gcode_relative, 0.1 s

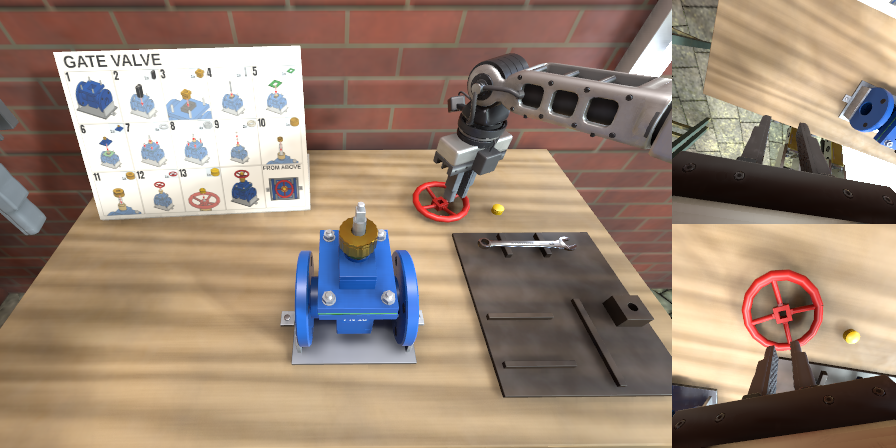R 561 -224 63, -1 0 -100, 41 -91 0, 17. L 300 284 274, 0 0 -100, 17 -99 0, 33. Base. Head 0 49. Camera 118 0 476, 66 0 -75, 0 -100 0

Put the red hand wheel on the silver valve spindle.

T1 G91 G1 X1.2 Y-1.1 Z-4.9
